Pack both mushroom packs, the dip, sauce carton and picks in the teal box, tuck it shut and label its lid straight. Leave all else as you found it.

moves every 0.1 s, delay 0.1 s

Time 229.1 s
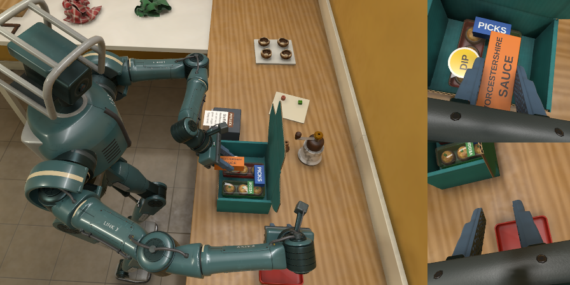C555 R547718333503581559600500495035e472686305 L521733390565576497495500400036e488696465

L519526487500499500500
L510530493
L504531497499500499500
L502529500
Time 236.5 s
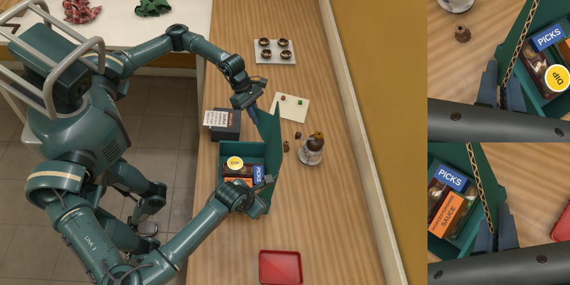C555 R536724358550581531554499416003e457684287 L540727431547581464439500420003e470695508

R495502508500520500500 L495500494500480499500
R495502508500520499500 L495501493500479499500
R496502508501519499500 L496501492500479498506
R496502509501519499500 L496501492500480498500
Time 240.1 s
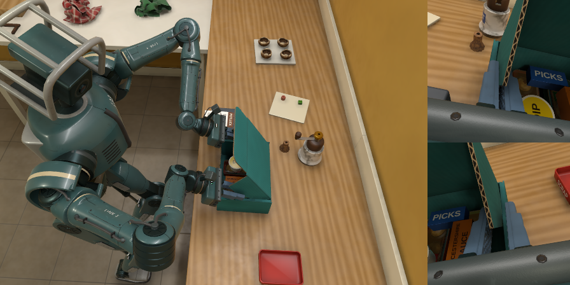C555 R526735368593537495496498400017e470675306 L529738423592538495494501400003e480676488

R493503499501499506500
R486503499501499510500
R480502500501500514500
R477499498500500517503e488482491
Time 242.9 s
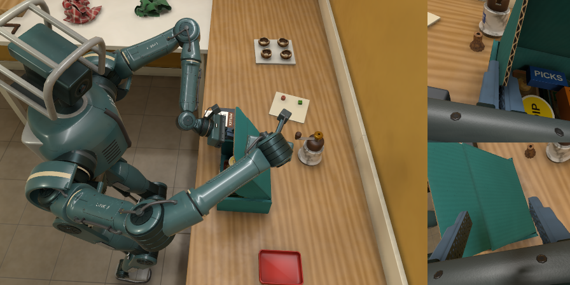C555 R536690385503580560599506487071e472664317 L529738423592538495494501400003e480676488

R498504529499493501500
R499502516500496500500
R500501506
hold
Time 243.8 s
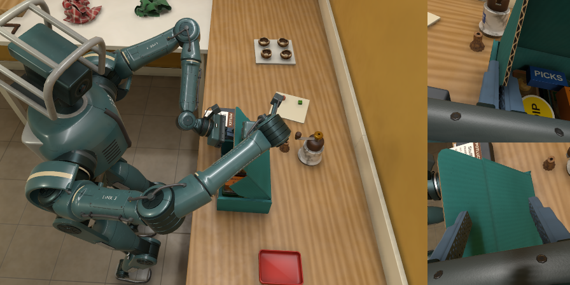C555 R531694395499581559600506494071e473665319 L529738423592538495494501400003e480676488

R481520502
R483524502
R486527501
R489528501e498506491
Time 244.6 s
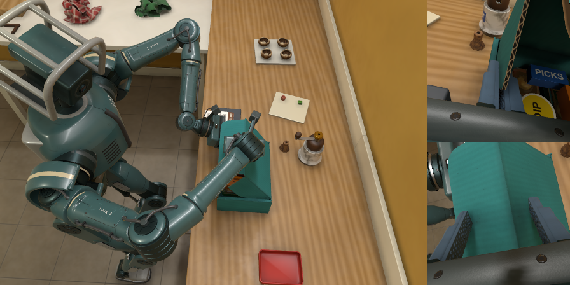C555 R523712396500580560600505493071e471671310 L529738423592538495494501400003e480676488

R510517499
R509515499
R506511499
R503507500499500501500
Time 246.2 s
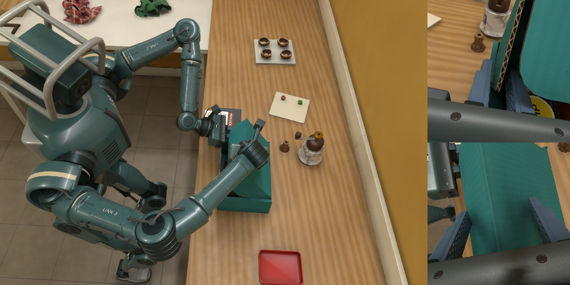C555 R527717395500581559600505493072e473674311 L529738424592539496495501400018e479675488

L481502501501499514500e494486504
L479502503501501516500
L479500507501503517500
R500504500499500499500 L488495518501507512500
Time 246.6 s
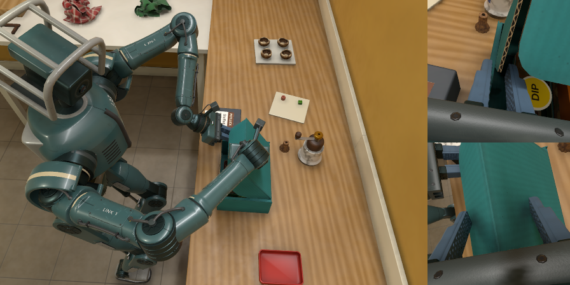C555 R527717395500581559600505493072e473674311 L520738425580560496494501400018e476669493

R498506500499500496500 L503488531500512504500
R495510500499500492497 L512486539500516499500e453512564
R493512500499500489500 L514486540499517497500e448523560
R491514500499500487500 L512488533499514497500e455526545
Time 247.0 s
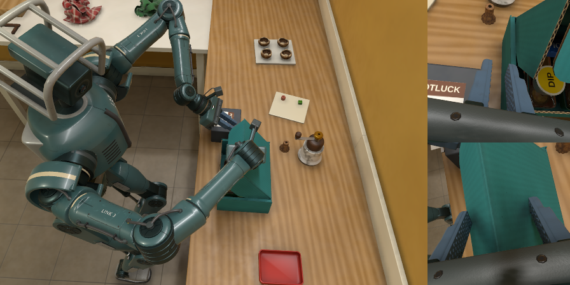C555 R525720396509581558600494493070e470673307 L522732439576561478473500404018e457673517

R491516500499501486500 L508491523500509498500e469523528
R491516500499500486500 L505495513500505499500e483514514
R492516499498500487500 L503498505
R493517499498500487500 L501499501500501500500
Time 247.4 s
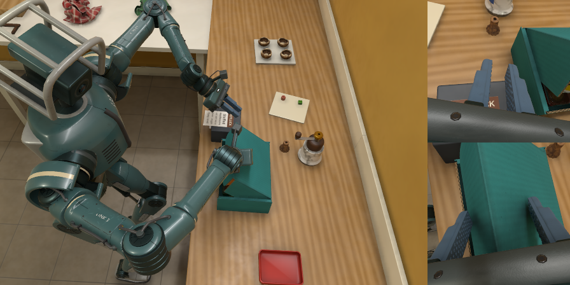C555 R521726396526578557596473493070e466670302 L525730446575559471464500407018e448680525

R494517499499500486500
R494517499499500486500e495485503
R495516499498500487500e498488505
R496514499498500490500e501499502
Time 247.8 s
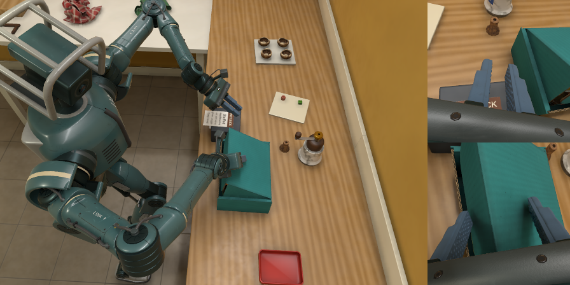C555 R518732396540572557589455494070e464666303 L525730446575559470463500407018e448680525

R497511499499500492500e502508498
R499507499e502508498
R500503500500501498496e501504499
R501501500500501499490e501501501
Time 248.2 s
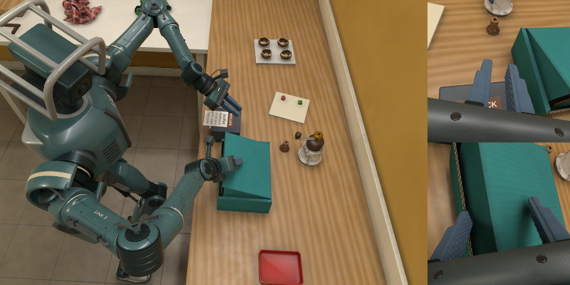C555 R517736396547568556584446494070e465668302 L525729446575559470463500407018e448680525

Re500499500
R500501500500500501507
hold
hold
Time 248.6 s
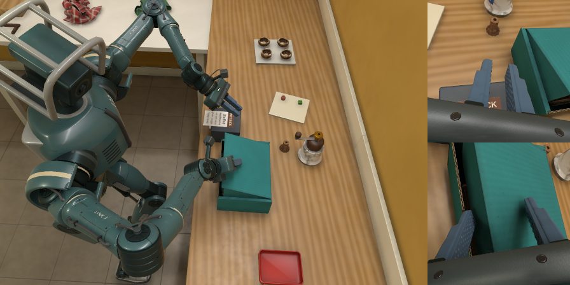C555 R517736396548568556584446493066e465668302 L525730446575559470463500407018e448680525

hold
R501500500
R501500499 L501501500
hold
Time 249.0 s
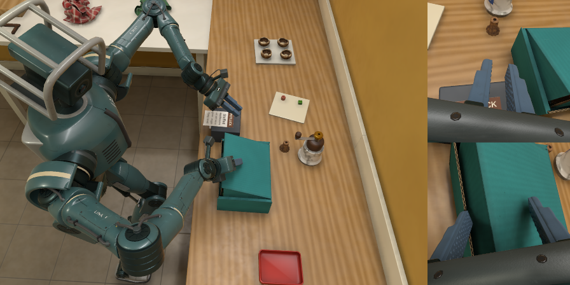C555 R517736396547568556584447494070e465668302 L525730446575559470463500407018e448680525

hold
R502500500
hold
hold
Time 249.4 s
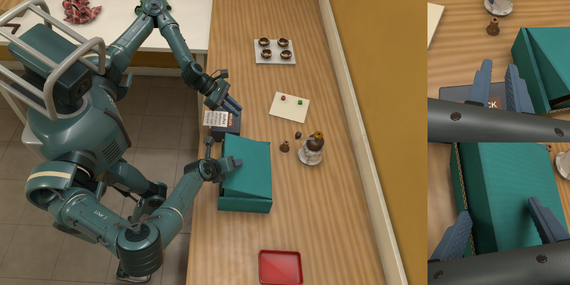C555 R517736396547568556584447494070e465668302 L525730446575559470463500407018e448680525

hold
Le500504501
L500500499e500514503
Le501520502
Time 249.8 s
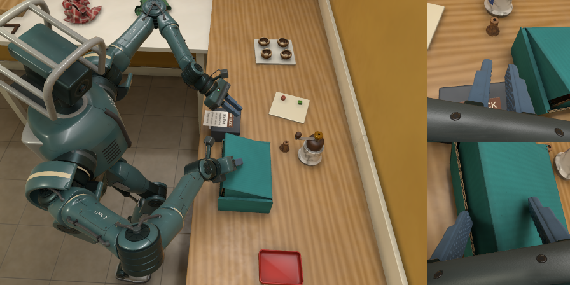C555 R517736396547568556584447494070e465668302 L525730445575559470464500407018e448682525

Le499522504
Le499522503
L500501500e500521501
Le500519502
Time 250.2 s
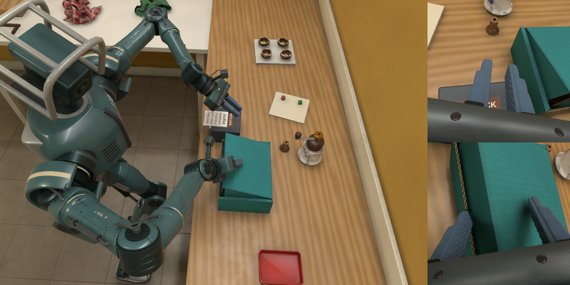C555 R517736396547568556584447494070e465668302 L525730446575559471464500407018e448691527

Re500501499 L500500500499500500500e499520501
L500500500e499521499
Le500520498
Le499520499
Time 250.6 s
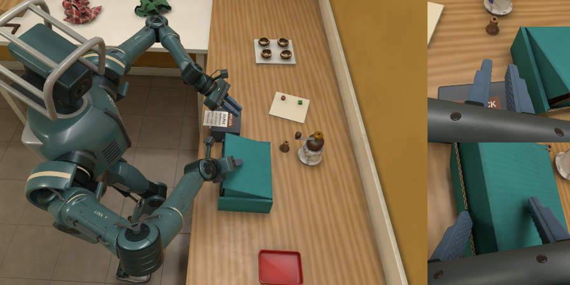C555 R517736396547568556584447494070e465668302 L525730446575559471464500407018e448700527

Le499521498
L500501500e499522497
L500501500499500501500e499523496
Le499524495
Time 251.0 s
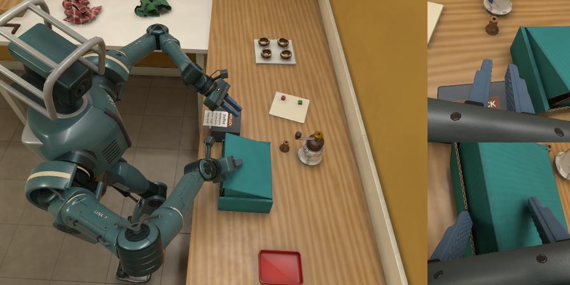C555 R517736396547568556584447494070e465668302 L525730446575559470463500407018e447709525

Le499525494
L500501501e499526492
Le499528490
Le500530487
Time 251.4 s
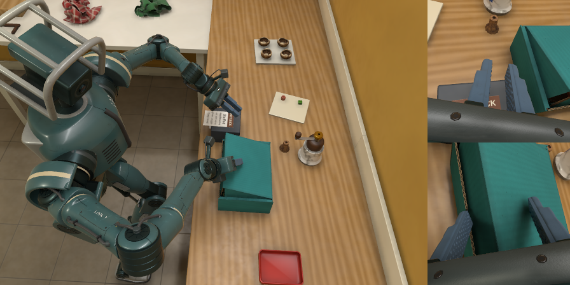C555 R517736396547568556584447494070e465668302 L525730446575559470463500407018e447721522

L500500501500499500500e500532484
L500501501e499534481
Le499534478
L500501500e500535475
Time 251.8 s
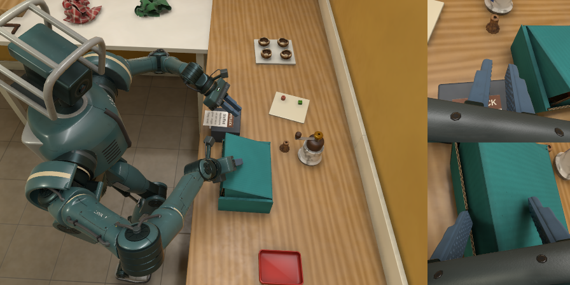C555 R517736396547568556584447494070e465668302 L525730445575559470463500407018e446735514

L500501501500500501500e500533473
Le500520481
L501501500
hold
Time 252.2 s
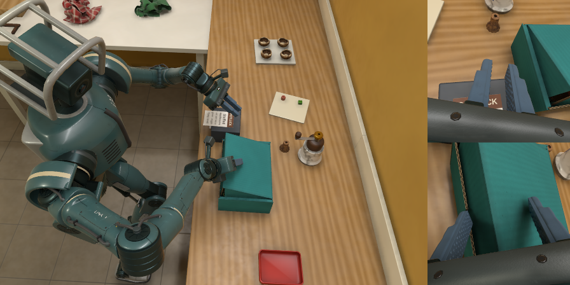C555 R517736396547568556584447494070e465668302 L525730446575559470463500407018e446744507

hold
hold
R500500500500500503503 L493499504497500501500
R498499500500500507507e499492504 L485499509493500502503
R497498500500500511500e499495503 L476499515489499503500
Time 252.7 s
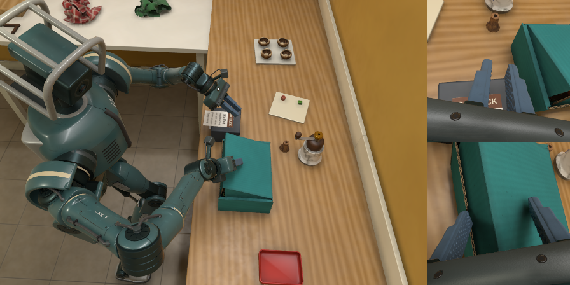C555 R517736396545570556586449494077e465666303 L523729447574559469463497407018e443744509

R495497501501500515506e500503498 L470498520486499504505
R494496501501500518500 L465497522484499505500
R493498501501500519504 L463497523483500505500
R493503501502500518500 L463497523482500505500
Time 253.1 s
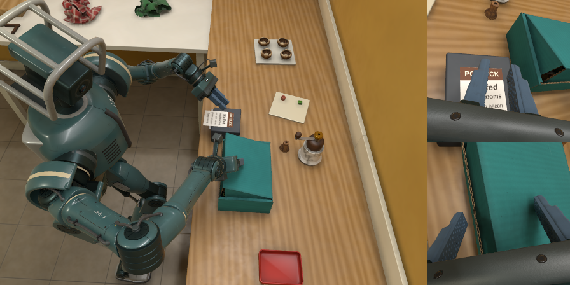C555 R515734396526578557596474493088e466669302 L507728456570555455465472411024e423745516

R492509501502500517500 L463497523482499506504e450517489
R493511501501499515500 L462498523483499506500e454520480
R494510501500499511500 L462498523483500505500
R496510501500500506500 L464497522484500505500
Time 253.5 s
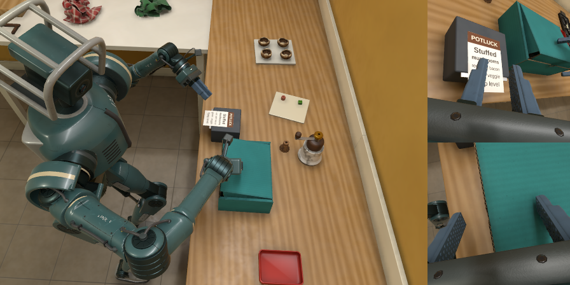C555 R512738396509581558600494493088e468676303 L492726465567547442469447421028e402753509

R497512500500500503503 L468497519485500505503
R499512500 L476498514489500504500
R499511500 L485499509493500502500
R500507500 L493500504496500501500
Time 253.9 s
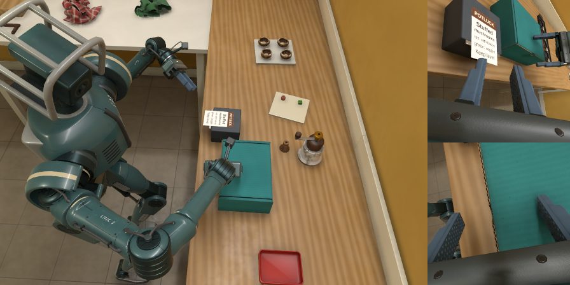C555 R511742396507581558600496493091e469678303 L482725472565542436473434430031e392756502

hold
hold
hold
hold
hold
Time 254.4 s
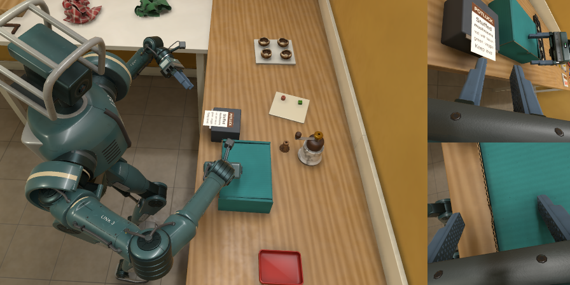C555 R511742396508581559600495493091e469678303 L481725472564540435473432432031e392756502

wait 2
L501500501
hold
L501501500
hold
L501500500
